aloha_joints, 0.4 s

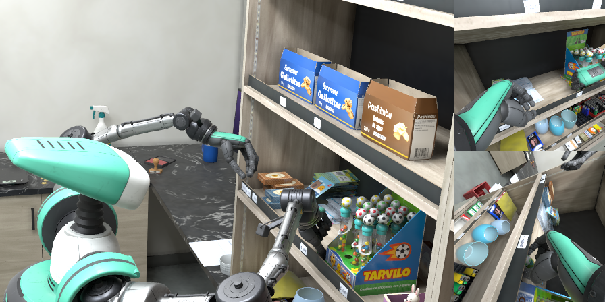R joints 114 45 -87 97 95 -58 -34, 566 -83 19, 55 -11 -83, 20 98 0, 16, tips 15 24 125, 16 68 125, 6 44 73, -10 40 65, -21 40 59. L joints -8 109 43 112 118 -46 38, 472 196 124, 20 -56 -81, -95 10 -30, 5, tips 15 -37 125, 21 -57 125, 4 -57 125, -13 -57 122, -28 -60 109. Torso joints 296. Base. Camera -201 -1465 745, 33 89 -30, 94 -33 5
[-0.147, 1.902, 0.758, 1.963, 2.051, -0.805, 0.659, 0.05, 0.015, -0.037, 0.125, 0.021, -0.057, 0.125, 0.004, -0.057, 0.125, -0.013, -0.057, 0.122, -0.028, -0.060, 0.109, 1.986, 0.785, -1.511, 1.696, 1.653, -1.005, -0.585, 0.17, 0.015, 0.024, 0.125, 0.016, 0.068, 0.125, 0.006, 0.044, 0.073, -0.010, 0.040, 0.065, -0.021, 0.040, 0.059, 0.296, 0.000, 0.000, 0.000]

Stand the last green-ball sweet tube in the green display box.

[-0.147, 1.902, 0.758, 1.963, 2.051, -0.805, 0.660, 0.06, 0.015, -0.037, 0.124, 0.021, -0.057, 0.125, 0.004, -0.057, 0.125, -0.013, -0.057, 0.122, -0.028, -0.059, 0.109, 1.984, 0.795, -1.511, 1.707, 1.650, -1.003, -0.582, 0.17, 0.015, 0.025, 0.125, 0.015, 0.069, 0.125, 0.006, 0.044, 0.074, -0.010, 0.040, 0.066, -0.021, 0.040, 0.059, 0.296, 0.000, 0.000, 0.000]
